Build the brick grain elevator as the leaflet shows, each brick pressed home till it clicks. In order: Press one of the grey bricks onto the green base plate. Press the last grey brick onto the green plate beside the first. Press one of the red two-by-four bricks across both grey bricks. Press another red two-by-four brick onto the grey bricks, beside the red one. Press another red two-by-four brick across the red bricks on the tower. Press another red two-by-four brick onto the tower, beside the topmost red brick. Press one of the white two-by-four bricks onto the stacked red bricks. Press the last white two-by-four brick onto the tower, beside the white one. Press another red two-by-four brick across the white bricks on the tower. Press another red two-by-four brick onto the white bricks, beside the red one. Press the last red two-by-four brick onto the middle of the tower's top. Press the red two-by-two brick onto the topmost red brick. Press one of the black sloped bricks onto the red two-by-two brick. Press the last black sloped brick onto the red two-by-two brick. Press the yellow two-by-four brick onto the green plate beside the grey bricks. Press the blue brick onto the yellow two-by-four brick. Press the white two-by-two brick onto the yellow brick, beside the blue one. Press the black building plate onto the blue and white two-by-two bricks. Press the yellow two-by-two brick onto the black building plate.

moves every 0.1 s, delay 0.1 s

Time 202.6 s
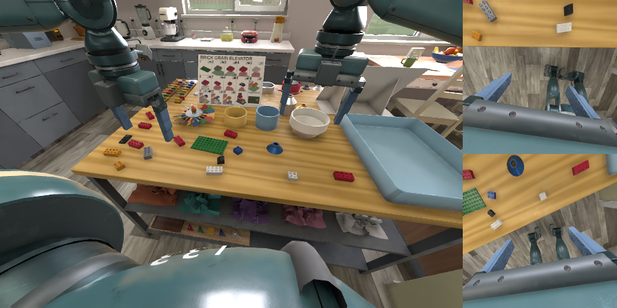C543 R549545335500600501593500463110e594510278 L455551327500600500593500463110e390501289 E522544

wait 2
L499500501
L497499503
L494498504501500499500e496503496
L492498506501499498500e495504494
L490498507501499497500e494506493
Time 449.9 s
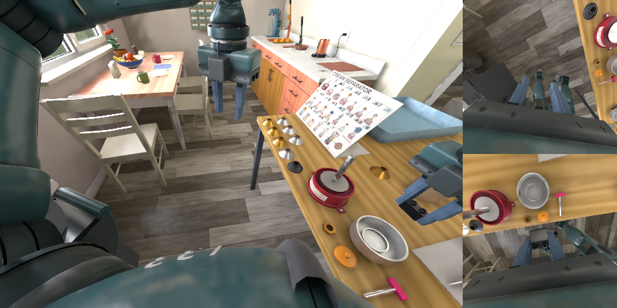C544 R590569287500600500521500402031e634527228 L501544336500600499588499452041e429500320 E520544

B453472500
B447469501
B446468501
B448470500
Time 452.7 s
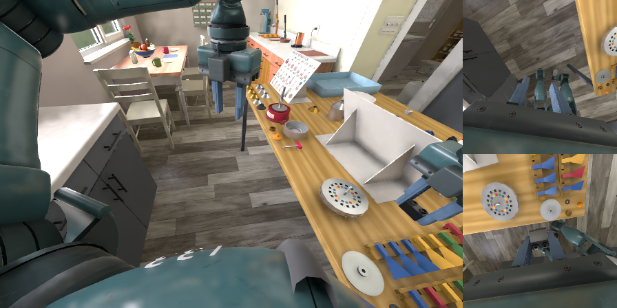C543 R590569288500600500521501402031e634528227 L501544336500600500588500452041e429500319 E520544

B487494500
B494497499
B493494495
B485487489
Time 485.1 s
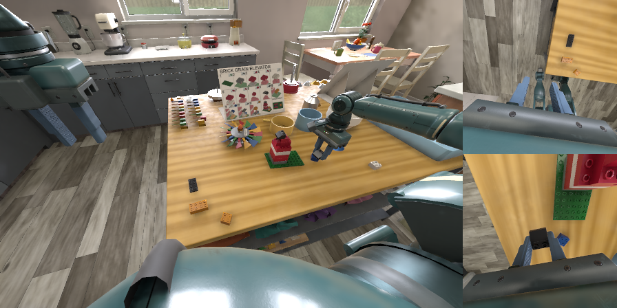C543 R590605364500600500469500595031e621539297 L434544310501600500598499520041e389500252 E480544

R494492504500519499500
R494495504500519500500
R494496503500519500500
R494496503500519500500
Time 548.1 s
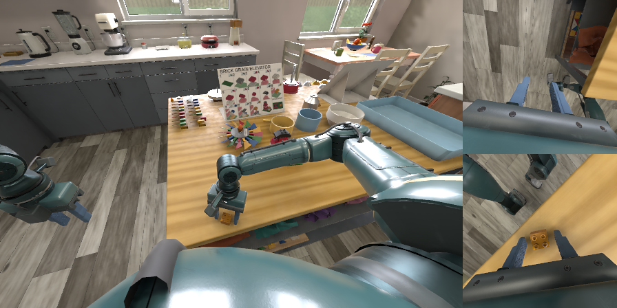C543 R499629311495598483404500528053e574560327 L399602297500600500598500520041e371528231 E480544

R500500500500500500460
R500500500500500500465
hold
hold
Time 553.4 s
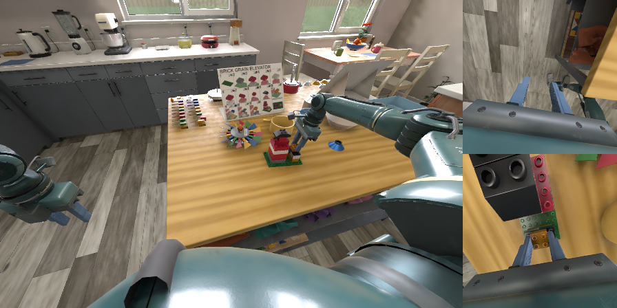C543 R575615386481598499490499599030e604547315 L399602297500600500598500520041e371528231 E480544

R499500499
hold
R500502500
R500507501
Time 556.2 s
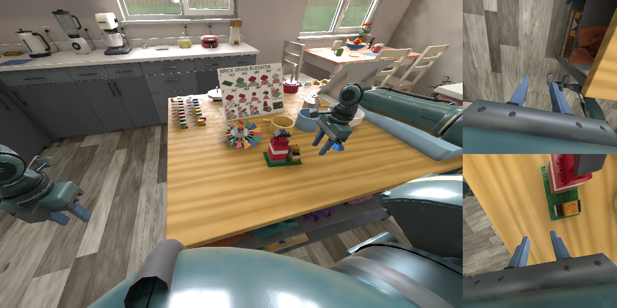C543 R588599363488599501490498600041e623539293 L399602297500600500598500520041e371528231 E480544

R528500453499500496500
R527501454500500495500e514491454
R525502457500499496500e510492457
R522503461499500497500e507493460
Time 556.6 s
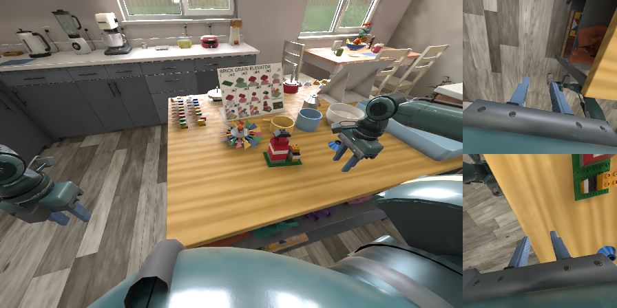C543 R599599343495600501490499600041e630534274 L399601297500600500598500520041e371528231 E480544

R517503470499500497500
R512504479
R508503487
R505502492500500499500
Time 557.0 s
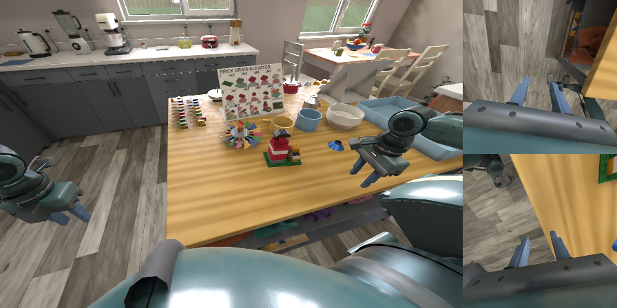C543 R606601331499600500490500599041e632531261 L399602297500600500598500520041e371528231 E480544

R502501496
hold
hold
hold
R500500501500500500540 L500500500500500500540
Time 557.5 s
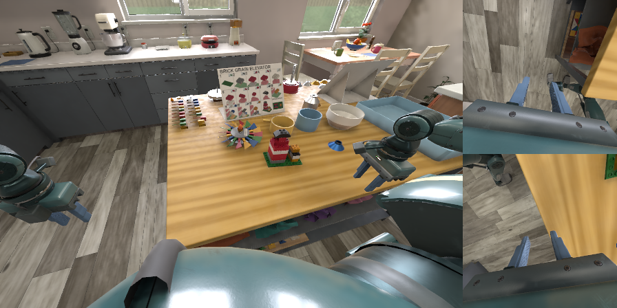C543 R608602327500600500490500599041e632531258 L399602297500600500598500520041e371528231 E480544

R500500500500500500540 L500500500500500500540
R500500500500500500540 L500500500500500500540
R500500500500500500540 L500500500500500500540
R500500500500500500540 L500500500500500500540
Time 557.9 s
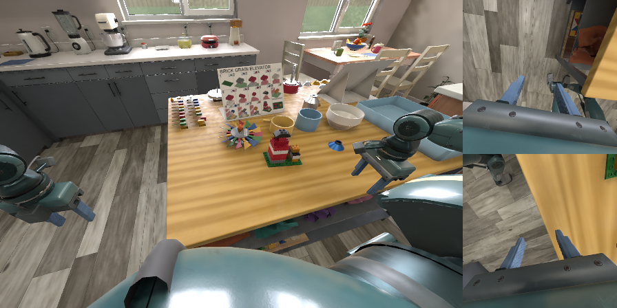C543 R608602327500600500490500599065e632531258 L399602297500600500598500520065e371528231 E480544

R500500500500500500535 L500500500500500500536
hold
hold
hold
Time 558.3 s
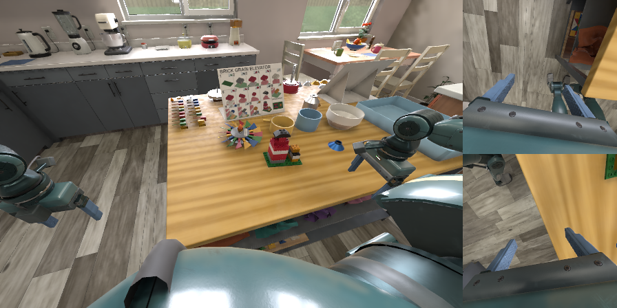C543 R608602327500600500490500599101e632531258 L399602297500600500598500520101e371528231 E480544

hold
hold
hold
hold
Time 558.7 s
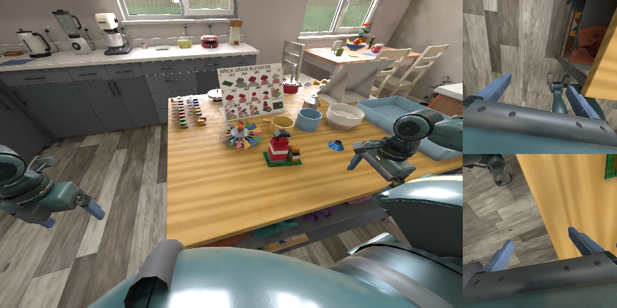C543 R608602327500600500490500599109e632531258 L399602297500600500598500520110e371528231 E480544

hold
hold
hold
hold
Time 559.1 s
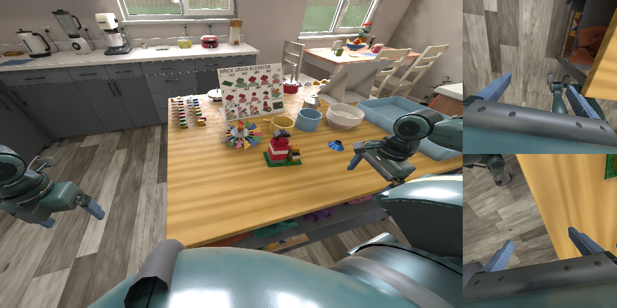C543 R608602327500600500490500599109e632531258 L399602297500600500598500520110e371528231 E480544

done
